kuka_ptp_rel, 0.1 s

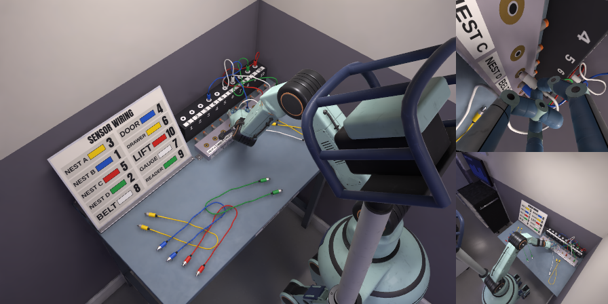R joints -2 41 108 -118 41 153, 610 -116 61, 61 -55 -57, 44 -36 82, 23, tips 0 29 102, 8 12 145, -8 13 144. Torso joints 287. Base. Camera -89 673 1240, 41 -43 -80, -72 -70 0

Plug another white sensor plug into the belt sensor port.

PTP_REL {A1 0.02, A2 -0.26, A3 -0.01, A4 0.28, A5 -0.13, A6 -0.38}
GRIP(2.9)
SET_index({index_x 0.4, index_y 1.6, index_z 0.5})
SET_middle({middle_x 0.0, middle_y 0.6, middle_z -0.9})
